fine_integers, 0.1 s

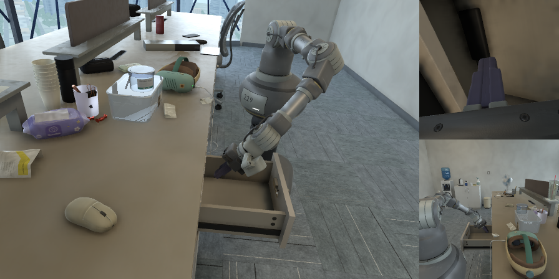R 562 211 610, 35 -49 -80, -47 64 -61, 0. Camera 1158 752 1221, -61 -61 -51, -74 67 8
56168,21074,61038,-8729,26692,-9039,0

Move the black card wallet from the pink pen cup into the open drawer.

57298,19369,57019,-8479,25981,-10251,35
